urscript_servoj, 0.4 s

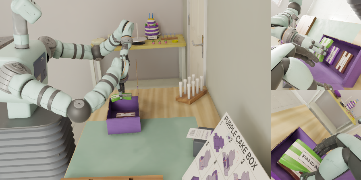R joints 67 35 -44 96 111 -90 0, 478 -6 947, 0 0 -100, 0 100 0, 44, tips 12 10 105, 18 66 105, 3 67 106. L joints 66 41 -20 91 136 -126 -7, 510 136 1046, 14 0 -99, 24 97 3, 52, tips 13 -7 105, 18 -72 105, 4 -71 105. Torso joints 231. Base. Camera 585 -1314 1533, -3 92 -40, 100 -1 -8
servoj([1.1608, 0.6060, -0.7658, 1.6714, 1.9367, -1.5764, -0.0030]) # right
rq_move(116) # right
set_thumb([0.012, 0.010, 0.105]) # right
set_index([0.018, 0.066, 0.105]) # right
set_middle([0.003, 0.067, 0.106]) # right
servoj([1.1553, 0.7084, -0.3501, 1.5919, 2.3802, -2.2009, -0.1255]) # left
rq_move(92) # left
set_thumb([0.013, -0.007, 0.105]) # left
set_index([0.018, -0.072, 0.105]) # left
set_middle([0.004, -0.071, 0.105]) # left
set_torso([0.231])
set_base([0.000, 0.000, 0.0000])

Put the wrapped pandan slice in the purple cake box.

servoj([1.1624, 0.5960, -0.7677, 1.6683, 1.9301, -1.5729, -0.0081]) # right
rq_move(122) # right
set_thumb([0.013, 0.012, 0.104]) # right
set_middle([0.003, 0.066, 0.105]) # right
servoj([1.1541, 0.7075, -0.3494, 1.5907, 2.3794, -2.2007, -0.1269]) # left
rq_move(91) # left
set_thumb([0.013, -0.008, 0.105]) # left
set_base([0.000, 0.000, 0.0003])
